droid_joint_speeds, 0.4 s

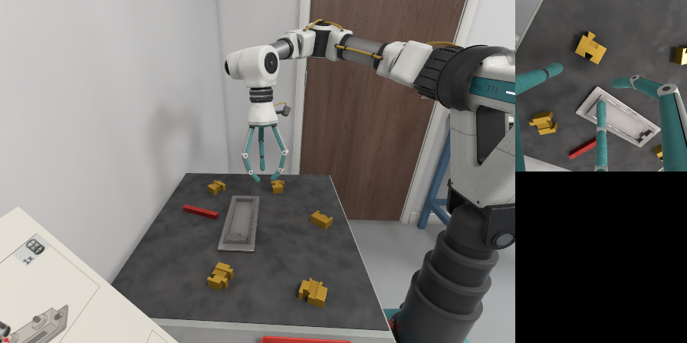R joints 116 50 -114 103 -73 76 134, 499 -158 70, -4 11 -99, -7 99 12, 66, tips 0 -69 200, 21 12 200, -21 12 200. Torso joints 289. Base. Camera 515 473 408, 1 -89 -46, -100 0 -2

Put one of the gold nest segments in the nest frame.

[0.19, -0.12, -0.24, -0.02, -0.02, -0.03, -0.01, 0.62, 0.000, 0.000, 0.000, 0.000, 0.000, 0.000, 0.000, 0.000, 0.000, 0.001, 0.000, 0.000, 0.000]
